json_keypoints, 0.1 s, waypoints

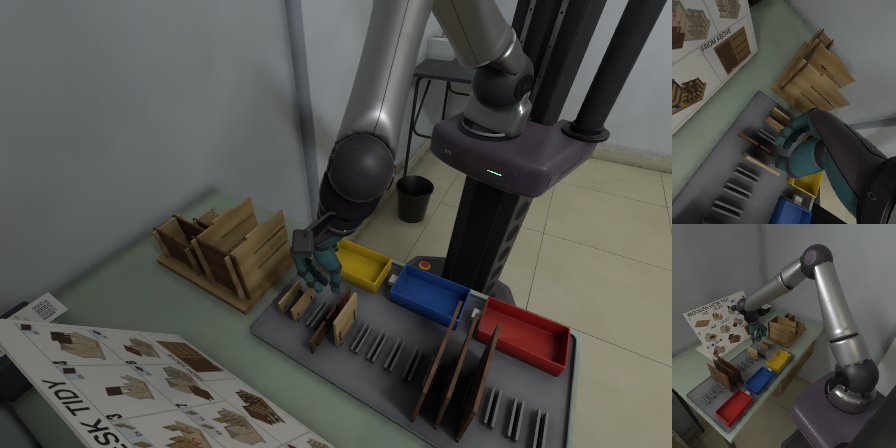R 582 66 125, -9 25 -96, 33 -90 -27, 14, tips 15 33 125, 24 62 126, 6 62 125, -10 40 66, -21 39 59. Base. Camera 767 361 558, -44 -61 -66, -79 61 -5
{"arm": {"points": [592.7, 36.0, 241.1, 576.1, 81.2, 129.9, 587.4, 50.5, 120.9], "thumb": [15.0, 32.6, 124.8], "index": [23.5, 61.6, 125.6], "middle": [6.2, 61.5, 125.1], "ring": [-9.8, 40.1, 65.9], "little": [-21.2, 39.1, 59.4]}, "base": [0.0, 0.0, 0.000]}

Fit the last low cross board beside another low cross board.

{"arm": {"points": [591.8, 37.6, 189.6, 575.1, 83.4, 78.6, 586.4, 52.6, 69.4], "thumb": [15.2, 32.3, 125.0], "index": [23.6, 61.8, 125.7], "middle": [6.4, 61.5, 125.6], "ring": [-9.8, 40.2, 65.7], "little": [-21.0, 39.3, 59.4]}, "base": [0.2, 0.5, 0.000]}
